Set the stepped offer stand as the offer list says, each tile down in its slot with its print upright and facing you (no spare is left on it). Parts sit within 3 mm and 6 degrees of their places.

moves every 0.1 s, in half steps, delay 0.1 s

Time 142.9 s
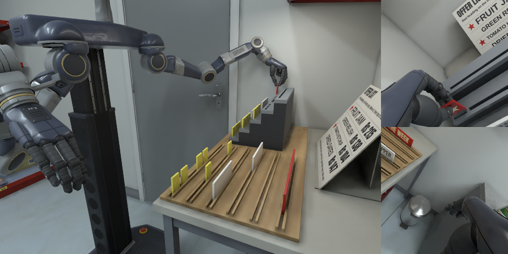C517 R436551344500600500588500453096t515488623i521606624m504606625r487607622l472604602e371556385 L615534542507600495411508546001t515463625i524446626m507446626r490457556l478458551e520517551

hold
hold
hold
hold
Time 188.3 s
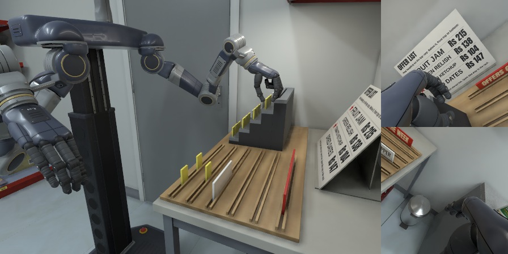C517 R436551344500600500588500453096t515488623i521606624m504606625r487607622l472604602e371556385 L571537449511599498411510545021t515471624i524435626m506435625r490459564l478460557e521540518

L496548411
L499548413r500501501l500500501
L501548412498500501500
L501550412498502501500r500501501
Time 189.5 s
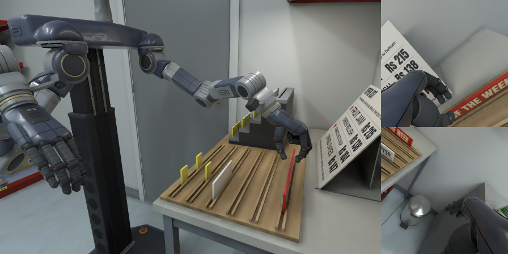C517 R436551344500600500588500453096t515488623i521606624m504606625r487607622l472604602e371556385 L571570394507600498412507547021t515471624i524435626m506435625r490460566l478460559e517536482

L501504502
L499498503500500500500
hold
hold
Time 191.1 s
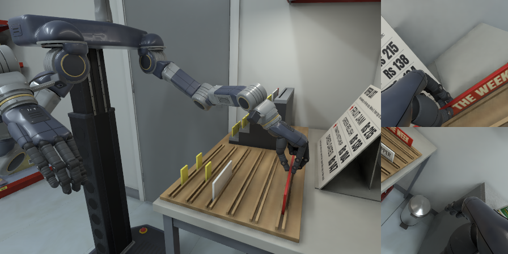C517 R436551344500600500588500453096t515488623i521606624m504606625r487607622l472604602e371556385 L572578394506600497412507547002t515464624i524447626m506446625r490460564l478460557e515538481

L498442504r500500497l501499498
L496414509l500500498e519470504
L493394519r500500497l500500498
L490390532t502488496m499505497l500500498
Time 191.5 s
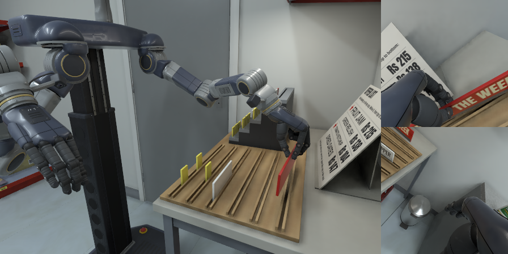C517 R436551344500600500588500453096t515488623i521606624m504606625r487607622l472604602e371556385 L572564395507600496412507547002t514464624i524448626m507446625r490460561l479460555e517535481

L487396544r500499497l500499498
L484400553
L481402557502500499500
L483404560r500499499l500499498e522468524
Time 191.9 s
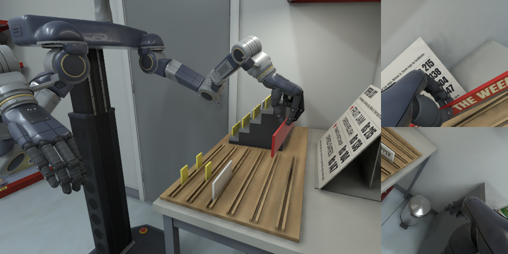C517 R436551344500600500588500453096t515488623i521606624m504606625r487607622l472604602e371556385 L569541404507600496412508547001t514464624i524448626m506446625r490459558l478459552e522530485

L486408563e523462526
L495416574
L507428586r499499499
L520444596503500501500
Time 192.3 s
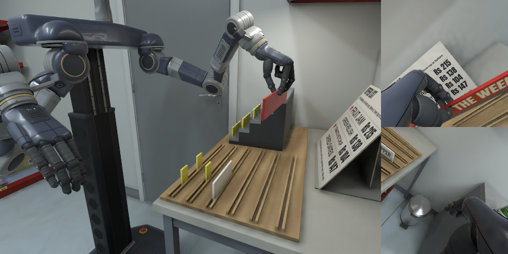C517 R436551344500600500588500453096t515488623i521606624m504606625r487607622l472604602e371556385 L567523419508600497412508547001t514464624i524448626m506446625r490458557l478458551e526523492

L531460601
L537474604
L542484604e508500566
L548492602
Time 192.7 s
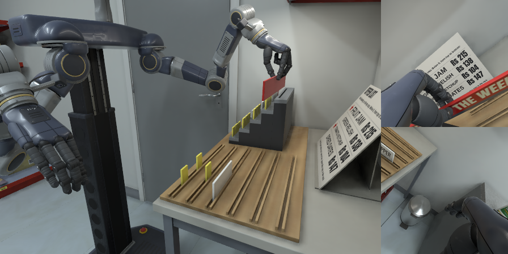C517 R436551344500600500588500453096t515488623i521606624m504606625r487607622l472604602e371556385 L574515441507600498412508547001t514464624i524448626m506446625r490458556l478458551e529522503

L550498601502500499500
L549502599
L550504598
L551506600
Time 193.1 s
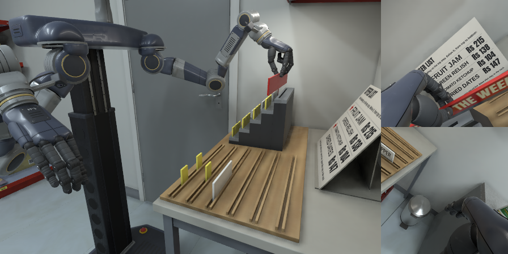C517 R436551344500600500588500453096t515488623i521606624m504606625r487607622l472604602e371556385 L585515462508600499412508548001t514464624i524448626m506446625r490458556l478458551e529523517

L551506600e492500550
L550504598502500499500e492494548
L549504599e493490542
L547508593
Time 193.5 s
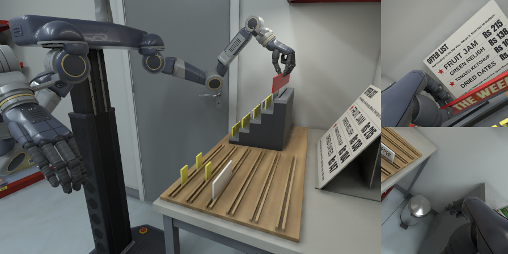C517 R436551344500600500588500453096t515488623i521606624m504606625r487607622l472604602e371556385 L597517484508600499413507548001t514464624i524448626m506446625r490458556l478458551e528523528

L543512584502498499500
L530516562
L517520539501500497500
L506514517
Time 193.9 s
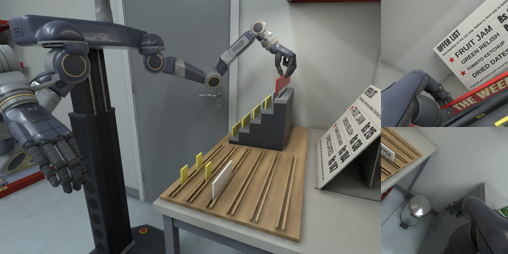C517 R436551344500600500588500453096t515488623i521606624m504606625r487607622l472604602e371556385 L605520500508600500412507547001t514464624i524448626m506446625r490458556l478458551e526522534

hold
hold
hold
hold
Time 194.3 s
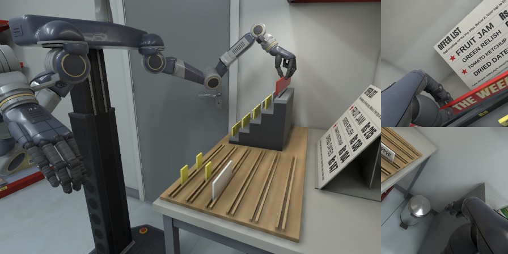C517 R436551344500600500588500453096t515488623i521606624m504606625r487607622l472604602e371556385 L606521501509600500412508548001t514464624i524448626m506446625r490458556l478458551e526523535

hold
L497498499t503488496m500504498r500499499
hold
hold
L496498500
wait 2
L498500501500496500500
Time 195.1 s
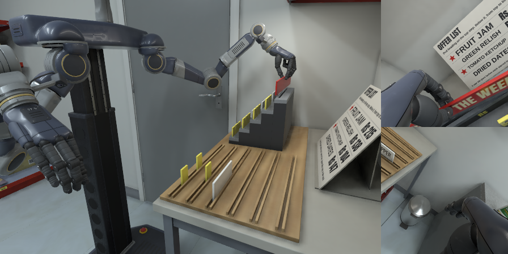C517 R436551344500600500588500453096t515488623i521606624m504606625r487607622l472604602e371556385 L606522501509600500412508548002t515463624i524448626m506446625r490457556l478458550e526524535

L497502499497490499500
L498504497497488499500
L499504498499490498500
L497502499500494500500
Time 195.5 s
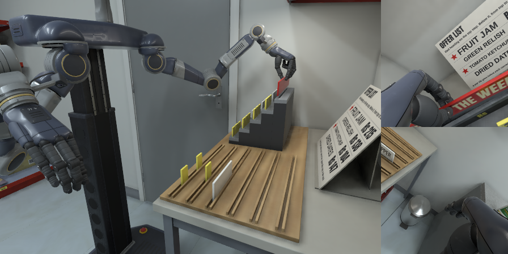C517 R436551344500600500588500453096t515488623i521606624m504606625r487607622l472604602e371556385 L606522501509600499410508542002t515463624i524448626m506446625r490457556l478458550e525525534

hold
L498500501
hold
hold
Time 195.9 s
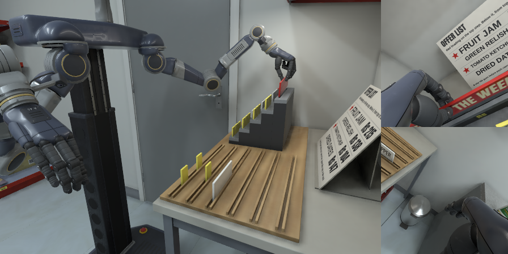C517 R436551344500600500588500453096t515488623i521606624m504606625r487607622l472604602e371556385 L606523501509600499409508540002t515463624i524448626m506446625r490457556l478458550e525525534

hold
hold
L497496502499500498500
L497498502
L497504502
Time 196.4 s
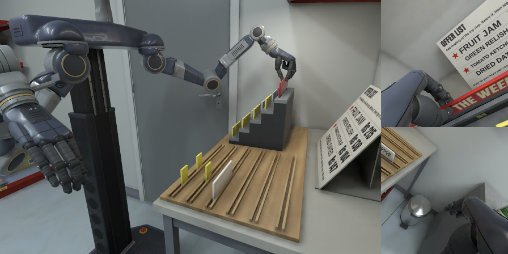C517 R436551344500600500588500453096t515488623i521606624m504606625r487607622l472604602e371556385 L606523501509600499409509540002t515463624i524448626m506446625r490457556l478458550e525526534

L497506502
L498506501
L497504499
L495502496
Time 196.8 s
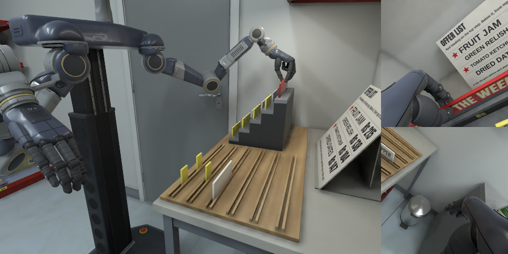C517 R436551344500600500588500453096t515488623i521606624m504606625r487607622l472604602e371556385 L606525501509600499409509540002t515463624i524448626m506446625r490457556l478458550e525527534

L495502496
L497506499498500501500
L498508504497500502500
L499510506495500503500
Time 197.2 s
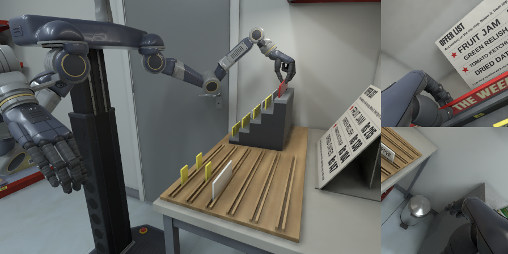C517 R436551344500600500588500453096t515488623i521606624m504606625r487607622l472604602e371556385 L605526500509600499409509540002t515463624i524448626m506446625r490457556l478458550e524528534

L500510504
L499508503
L497506502
L497502502499500498500
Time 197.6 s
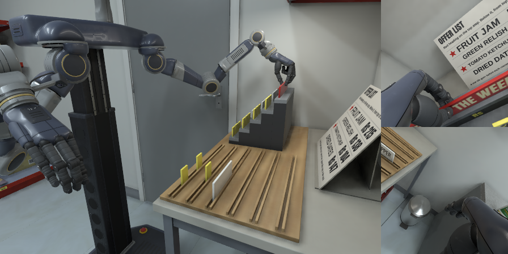C517 R436551344500600500588500453096t515488623i521606624m504606625r487607622l472604602e371556385 L606528501508600496409508539002t515463624i524448626m506446625r490457556l478458550e524529534

L498498501
hold
hold
Lt502492498i499504498m500502499
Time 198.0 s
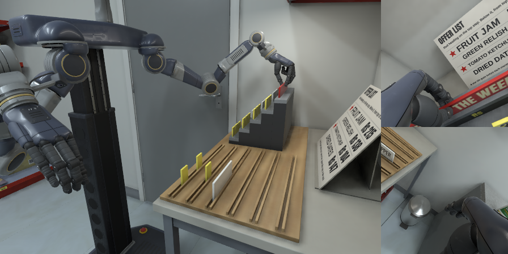C517 R436551344500600500588500453096t515488623i521606624m504606625r487607622l472604602e371556385 L606529501508600496409509539002t515463624i524448626m506446625r490457556l478458550e523530534

Lt500499500i500501500m500501500
L496496500499500498500t500501500i500499500m500499500
L496494500498500497500t500502500i500498500m500498500
L497494502497500495500t500503500i500493501m500496500
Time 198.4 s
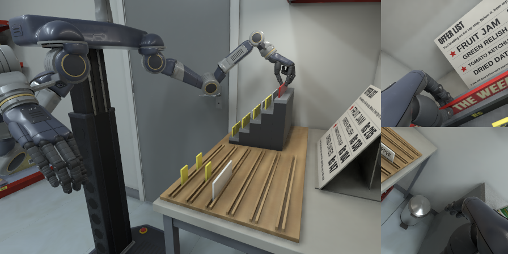C517 R436551344500600500588500453096t515488623i521606624m504606625r487607622l472604602e371556385 L606529501509600496409510539004t514465625i524447627m506445626r490457556l478458550e523530534

L497492502496500493500t500505500i500490500m500493500r500501501l500501501
L497474502t501508500i500484500m500492500r500501502l501503503
L494452502t501504500i500491498r500502506l500501504
L488436503t501500500i500496499r500501504l500501503e516456507
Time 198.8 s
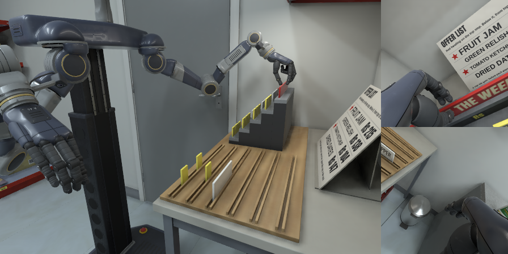C517 R436551344500600500588500453096t515488623i521606624m504606625r487607622l472604602e371556385 L606526501512599493409514539017t515471625i523439627m506438625r490458557l478460552e523531535

L475434506501502502500t500498500l501500505
L449444513501504502500r500502503
L425458519501504502500r500502503l501500504
L409478524502504503500r500501503l500500502
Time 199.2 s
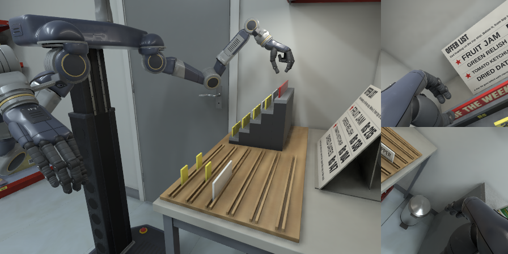C517 R436551344500600500588500453096t515488623i521606624m504606625r487607622l472604602e371556385 L600513502512599494410513541021t515471625i523435626m506435625r490460562l479461557e525523537

L400490525
L398494526502504503500r500499501e473518543
L398494526500504504500r500499501e463502566
L398496526500504504500r500499501e455490578
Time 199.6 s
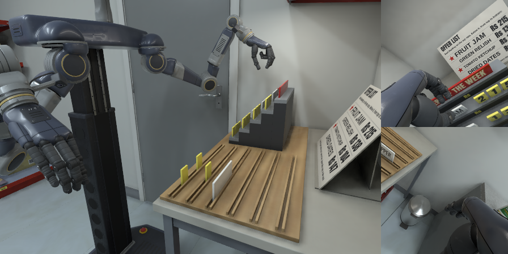C517 R436551344500600500588500453096t515488623i521606624m504606625r487607622l472604602e371556385 L579509507511599495411512543021t515471625i523435626m506435625r490461565l478461559e520528544

L398496526500504504500e449486580
L404496525500504504500r500500501e447480574
L414496521502504506500e443474571
L432498517e449474558
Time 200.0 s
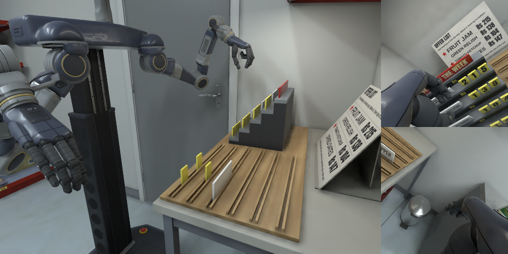C517 R436551344500600500588500453096t515488623i521606624m504606625r487607622l472604602e371556385 L558508513509599496411510545021t515471625i523435626m506435625r490460566l478461559e509525561

L453500511500504504500e462480538
L475500506e480488520
L492498503
hold
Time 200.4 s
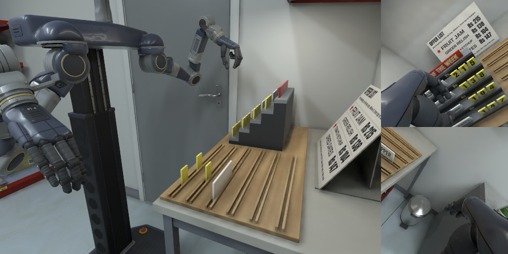C517 R436551344500600500588500453096t515488623i521606624m504606625r487607622l472604602e371556385 L547508515507600497412507548021t515471625i523435626m506435625r490460566l478461559e501521570

hold
hold
hold
hold
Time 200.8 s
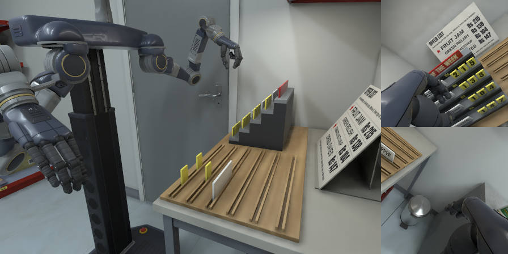C517 R436551344500600500588500453096t515488623i521606624m504606625r487607622l472604602e371556385 L547508515506600496412507548021t515471625i523435626m506435625r490460566l478461559e501521570

hold
hold
hold
hold
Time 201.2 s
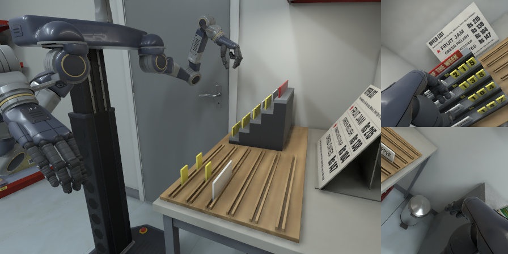C517 R436551344500600500588500453096t515488623i521606624m504606625r487607622l472604602e371556385 L547508515506600496412507548021t515471625i523435626m506435625r490460566l478461559e501521570

hold
hold
hold
hold
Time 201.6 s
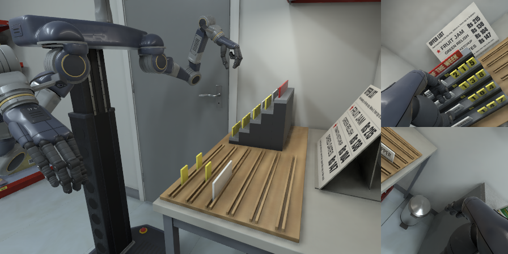C517 R436551344500600500588500453096t515488623i521606624m504606625r487607622l472604602e371556385 L547508515506600496412507548021t515471625i523435626m506435625r490460566l478461559e501521570

done
